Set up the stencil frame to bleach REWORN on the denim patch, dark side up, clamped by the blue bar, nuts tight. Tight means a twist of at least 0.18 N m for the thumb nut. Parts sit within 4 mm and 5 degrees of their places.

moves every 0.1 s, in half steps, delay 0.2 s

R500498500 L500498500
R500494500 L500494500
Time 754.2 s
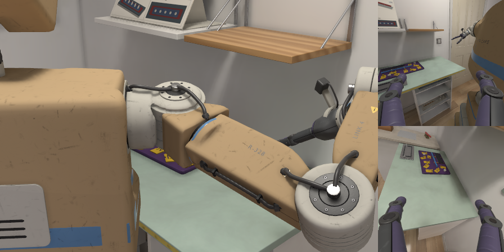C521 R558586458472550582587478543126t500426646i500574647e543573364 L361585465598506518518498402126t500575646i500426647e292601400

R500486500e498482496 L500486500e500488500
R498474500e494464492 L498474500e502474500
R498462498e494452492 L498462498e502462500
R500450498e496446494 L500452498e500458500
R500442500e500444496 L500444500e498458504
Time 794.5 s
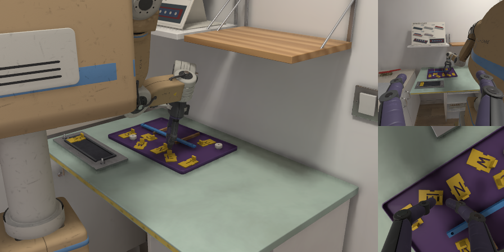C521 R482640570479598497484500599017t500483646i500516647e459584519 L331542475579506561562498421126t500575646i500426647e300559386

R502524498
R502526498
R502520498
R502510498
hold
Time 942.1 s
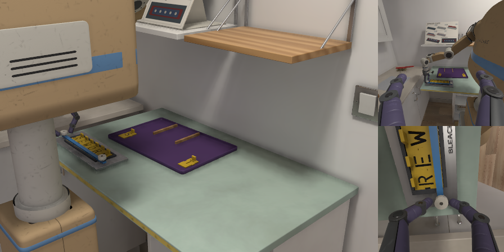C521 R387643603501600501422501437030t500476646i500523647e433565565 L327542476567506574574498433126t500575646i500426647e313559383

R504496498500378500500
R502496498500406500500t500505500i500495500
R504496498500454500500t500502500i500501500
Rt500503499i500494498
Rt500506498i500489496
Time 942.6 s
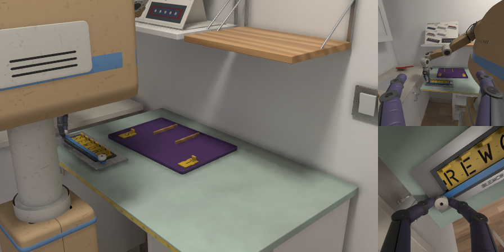C521 R387643603501600500519500402023t500481646i500520647e431557570 L327542476567506574574498433126t500575646i500426647e313559383

Rt500509497i500485495
hold
Rt500509497
R502496498
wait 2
R502494498500548502500
R502494498500598502500
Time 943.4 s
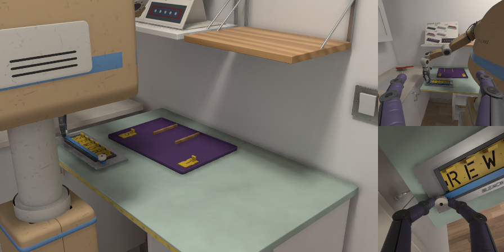C521 R387643603501600500520500402020t500482646i500518646e431557570 L327542476567506574574498433126t500575646i500426647e313559383

R502496498500622500500e509524484
R502496498500620500500
R502496498500624500500
R502496498500622500500
R502496498500624500500
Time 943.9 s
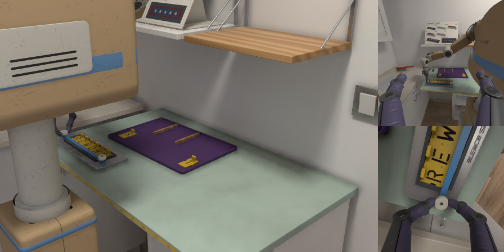C521 R387643603500600500428500430020t500482646i500518646e433564566 L328542476567506574574498433126t500575646i500426647e313559383

R502496500502620500500
R502496500502622500500
R502496500502622500500
R502496500500622500500
R504496500500620498500
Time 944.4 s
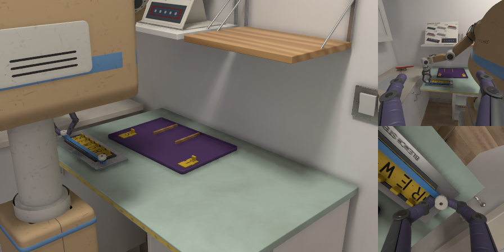C521 R387643602500600500406500535020t500482646i500518646e434571558 L327542476567506574574498433126t500575646i500426647e313559383

R504496500502620498500
R504496500502620498500
R504496500502620500500
R504496500502622500500
R504496498502622498500
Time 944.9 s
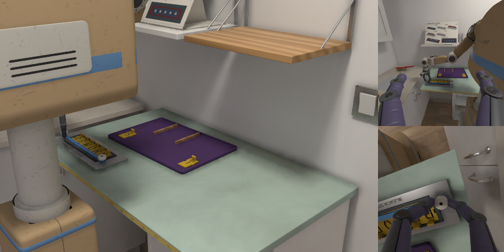C521 R387643603500600499489501599020t500482646i500518646e432574552 L327542476567506574574498433126t500575646i500426647e313559383

R504496498500620498500
R504496498500622498500
R504496498502622498500
R504496498502618498500
R504496498500620498500
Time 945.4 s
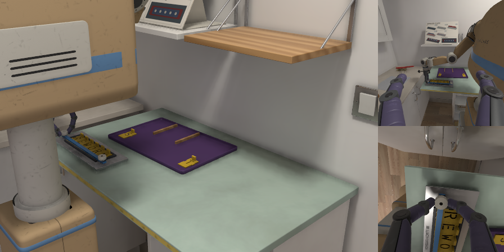C521 R387643603500600499578501562020t500482646i500518646e428573551 L327542476567506574574498433126t500575646i500426647e313559383

R504496498500620498500
R504496498500622498500
R504496498500622498500
R502496498500620498500t500508497i500491497
R502496498500620498500t500503499i500497499e477468513
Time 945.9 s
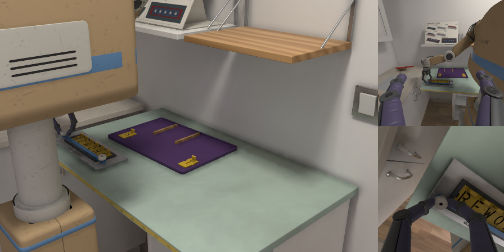C521 R387643603499600500590500457020t500482646i500518646e420567551 L327542476567506574574498433126t500575646i500426647e313559383

R502496498500612498500t500499500i500501500
R502496496500572498500t500496500i500503500
R502496496500528500500t500495500i500504500
R504496498500504500500
hold
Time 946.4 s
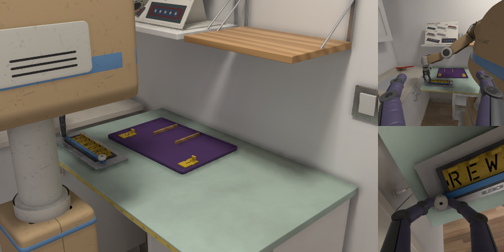C521 R387643603500600500526500403025t500479646i500520647e415560553 L327542476567506574574498433126t500575646i500426647e313559383

R504498500500490500500
R504496498500450500500
R504496498500406500500
R504496500500382502500e520528491
R504496500500378502500
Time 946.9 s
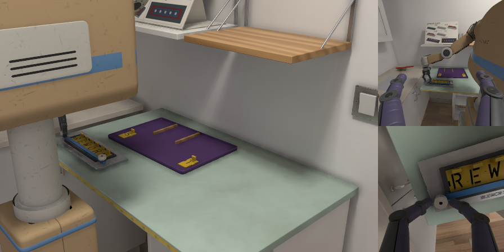C521 R387643603500600500547500412030t500476646i500523647e415560553 L327542476567506574574498433126t500575646i500426647e313559383

R504496498500380502500
R504498498500380502500
R504498500500378502500
R504498498500382502500
R504498498500378502500
